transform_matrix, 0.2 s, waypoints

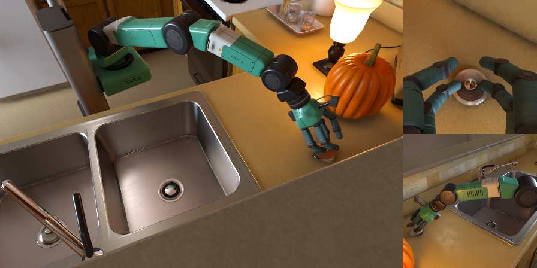R 414 -781 225, 33 -65 -68, -89 -46 0, 28, tips 18 -23 146, 18 21 146, -18 21 146, -18 -21 146. Camera -125 -993 815, 32 57 -76, 85 -53 -4
matrix: 0.316 -0.889 0.331 0.414 -0.606 -0.458 -0.650 -0.781 0.730 0.005 -0.683 0.225; gripper: 0.028; thumb: 0.018 -0.023 0.146; index: 0.018 0.021 0.146; middle: -0.018 0.021 0.146; ring: -0.018 -0.021 0.146

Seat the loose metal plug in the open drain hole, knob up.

matrix: 0.316 -0.889 0.332 0.415 -0.605 -0.458 -0.652 -0.783 0.731 0.005 -0.682 0.211; gripper: 0.030; thumb: 0.018 -0.023 0.147; index: 0.018 0.023 0.147; middle: -0.018 0.023 0.147; ring: -0.018 -0.023 0.147
